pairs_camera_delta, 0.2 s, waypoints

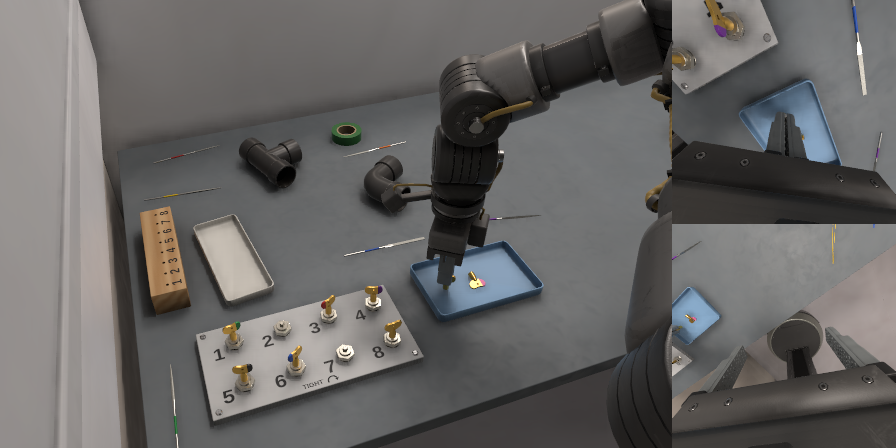R 499 -50 678, 1 76 65, 100 3 -6, 110. L 161 73 839, 2 76 65, 33 -61 72, 2. Camera 637, -1 -76 -65

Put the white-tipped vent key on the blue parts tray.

R: position x=+0 y=+0 z=+0 | L: position x=+0 y=+4 z=+2 rotation rx=+0.1 ry=+0.0 rz=+0.0 grip=-1
